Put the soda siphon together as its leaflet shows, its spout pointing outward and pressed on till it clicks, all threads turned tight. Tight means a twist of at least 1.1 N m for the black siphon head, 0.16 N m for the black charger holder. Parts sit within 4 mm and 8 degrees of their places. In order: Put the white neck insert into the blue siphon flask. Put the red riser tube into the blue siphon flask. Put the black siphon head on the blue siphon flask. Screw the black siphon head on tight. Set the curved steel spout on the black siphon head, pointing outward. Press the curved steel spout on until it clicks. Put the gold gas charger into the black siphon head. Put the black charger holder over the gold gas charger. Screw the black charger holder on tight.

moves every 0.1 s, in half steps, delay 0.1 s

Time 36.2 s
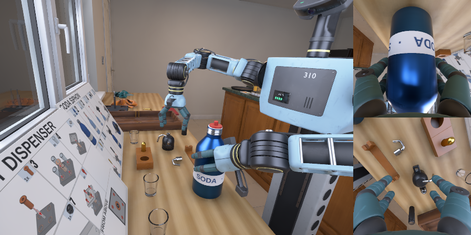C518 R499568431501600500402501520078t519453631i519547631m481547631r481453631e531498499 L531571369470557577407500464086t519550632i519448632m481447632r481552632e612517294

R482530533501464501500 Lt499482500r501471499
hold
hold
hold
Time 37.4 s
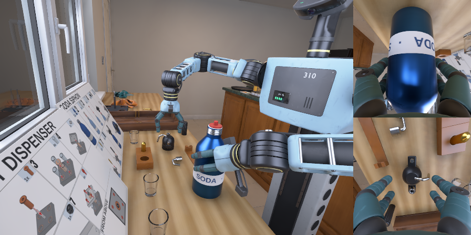C518 R495575438500600500400500493078t519453631i519547631m481547631r481453631e532501502 L531572369470557577407500464086t518550632i519448632m481447632r481552632e612517294

hold
R503506497t500505500i500495500m500495500r500505500 L501504499t500468498i500549493m500553492r500452493
R504516496 Lt500454492i500567479m500571478r500434480
R504530493 Lt500453491i500568477m500572476r500433478
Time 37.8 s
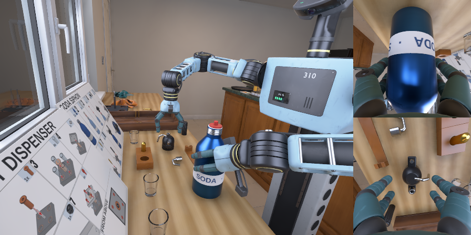C518 R495575438500600500400500493077t519454631i519546631m481546631r481454631e532501502 L531572369470557577407500464085t518550632i519448632m481448632r481552632e612517294

R503540491499502501500t500505500i500492500m500492500r500508500 Lm500571475r500432477
R503548491t500516498i500475497m500475497r500525497
R503552494t500506500i500490500m500490500r500510500
R503548497t500496500i500506500m500506500r500494500 L500504497
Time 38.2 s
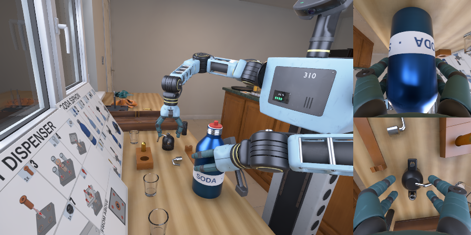C518 R495581437500600500400500493057t519463631i519536631m481536631r481464631e531503500 L531572369470557577407500464084t518550632i519449632m481449632r481551632e612517294

R501542499i500513501m500513501r500487501
R501532499
R501520499e497512497
R501512499e499512499
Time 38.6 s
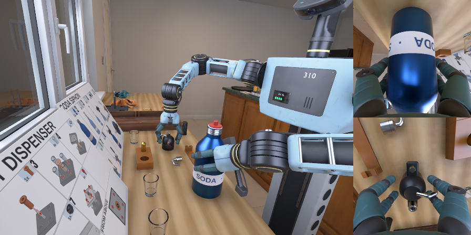C518 R495588437500600500400500494064t519459631i519539631m481539631r481461631e530505499 L531572369470557577407500464084t518550632i519449632m481449632r481551632e612517294

R501504499
hold
Rt500506500i500494500m500495500r500505500
Rt500512500i500488500m500488500r500512500
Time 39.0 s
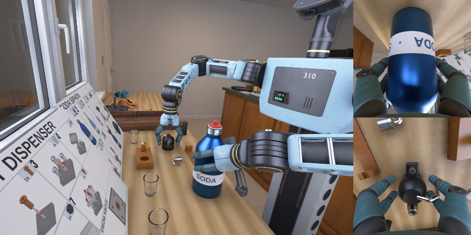C518 R495590436500600500400500494066t519459631i519540631m481540631r481460631e530506499 L531572369470557577407500464084t518550632i519449632m481449632r481551632e612517294

Rt500512500
Rt500512500i500488500m500488500r500512500
Rt500504500i500493499m500493499r500507499
Rt500517495i500473491m500473491r500527491
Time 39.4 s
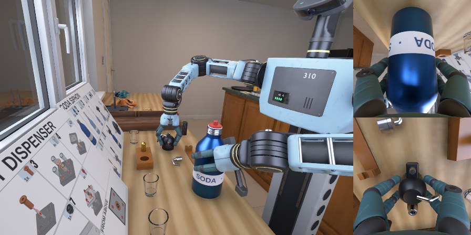C518 R495590436500600500400500494042t519472631i519529631m481530632r481471632e530506499 L530572369470557577407500464084t518550632i519449632m481449632r481551632e612517294

Rt500531486i500455474m500454474r500546474
Rt500539477i500446459m500445458r500555458
Rt499538478
Rm500447459r500553459
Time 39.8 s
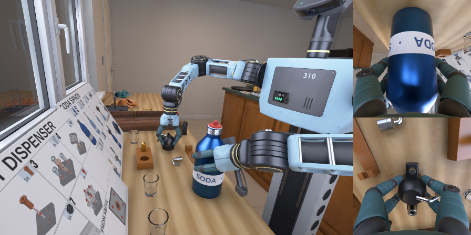C518 R495590437500600500400500494033t520476630i519525631m481526631r481475631e530506499 L530572369470557577407500464084t518550632i519449632m481449632r481551632e612517294

Rt499536480i500447459
hold
hold
R503490497500502500500
R506478494500504500500
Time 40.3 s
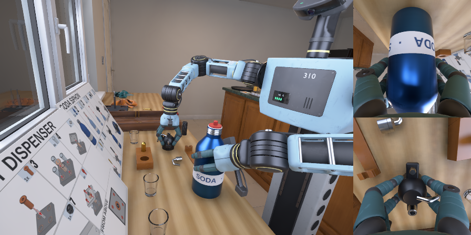C518 R495590436500600500400500494033t520477629i519525631m481526631r481475630e530506499 L530572369470557577407500464084t518550632i519449632m481449632r481551632e612517294

R517456483500516500500
R530436465500530500500
R549414442500552500500
R567404423501570499500
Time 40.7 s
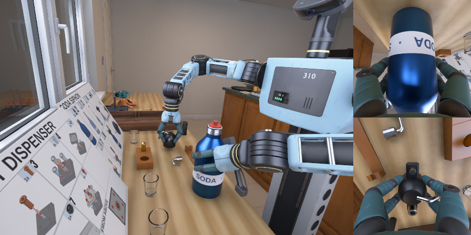C518 R497584434500600499400500501033t520477629i519525631m481526631r481475630e530505499 L530572369470557577407500464084t518550632i519449632m481449632r481551632e612517294

R578396409501584499500
R584394403501590499500
R588392399501592499500e480440431
R589392400500594500500e484434421
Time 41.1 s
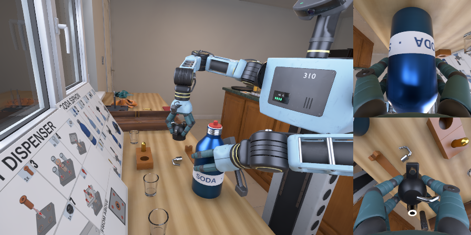C518 R508568421500600500409500542033t520477629i519525631m481526631r481475630e527499493 L530572369470557577407500464084t518550632i519449632m481449632r481551632e612517294

R591392399500594500500e489430413
R591392399500594500500e496428408
R591392399499594499500e506426401
R588394399500594497500e514426401
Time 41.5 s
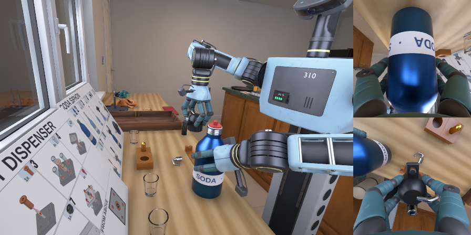C518 R522551405499600500442499582033t520477629i519525631m481526631r481475630e525488480 L531572369470557577407500464084t518550632i519449632m481449632r481551632e612517294

R588396401500592497500e524428402
R582402407499586499500e531432406
R569420425499570499500e532446423
R551442443499552499500e527460443
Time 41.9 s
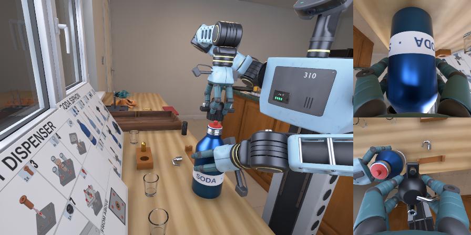C518 R535534389500600501490499599032t520477629i519525631m481526631r481475630e528476464 L531572369470557577407500464084t518550632i519449632m481449632r481551632e612517294

R529466467499532499500
R515482484
hold
hold
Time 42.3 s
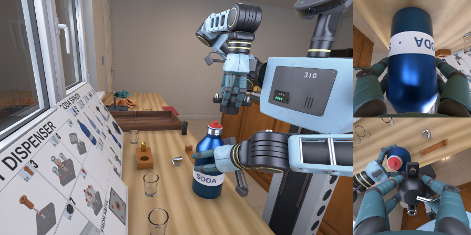C518 R542527382500600500513500599032t520477629i519525631m481526631r481475630e532471457 L531572369470557577407500464084t518550632i519449632m481449632r481551632e612517294

R500498500
hold
R494500494
R484500488
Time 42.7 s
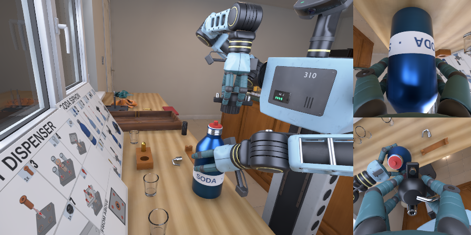C518 R542527381500600500514500599032t520477629i519525631m481526631r481475630e532470457 L531572369470557577407500464084t518550632i519449632m481449632r481551632e612517294

R471502475
R459502461
R451504453
R448506450
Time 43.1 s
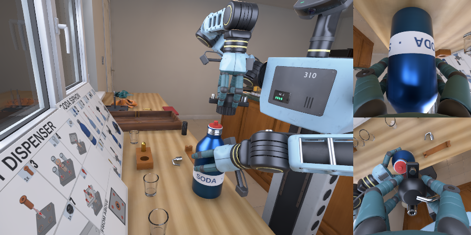C518 R537527377501600500514500599032t520477629i519525631m481526631r481475630e531472454 L531572369470557577407500464084t518550632i519449632m481449632r481551632e612517294

R454512459
R468520473
R484526485
R494530494t498536480i501447458m501447458r501553459
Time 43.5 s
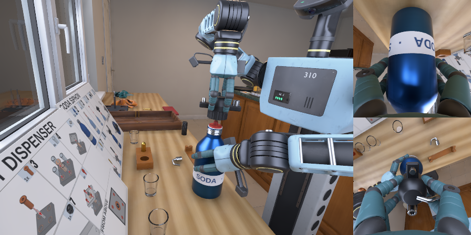C518 R530530371501600500514499599032t520477629i519525631m481526631r481475630e531474447 L531572369470557577407500464084t518550632i519449632m481449632r481551632e612517294

R499532499
R500530500
R500528500
R500526500
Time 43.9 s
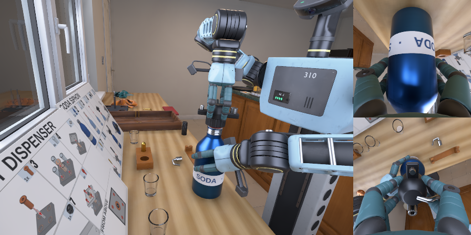C518 R529535370500600500514500599033t519476629i519525631m481526631r481475630e530476446 L531572369470557577407500464084t518550632i519449632m481449632r481551632e612517294

R500522500
R499522501
R499522501i501448459m501447458r501553459
R500522503t500537479m500447459
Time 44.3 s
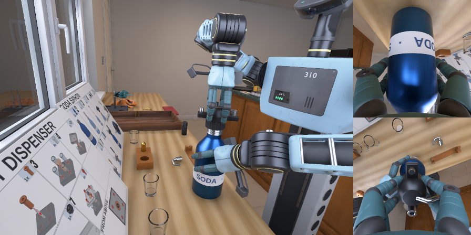C518 R529536370501600500514500599033t519476629i519524630m481525630r481475630e529477446 L531572369470557577407500464084t518550632i519449632m481449632r481551632e612517294

hold
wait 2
R499514504
R500506506
R500500506
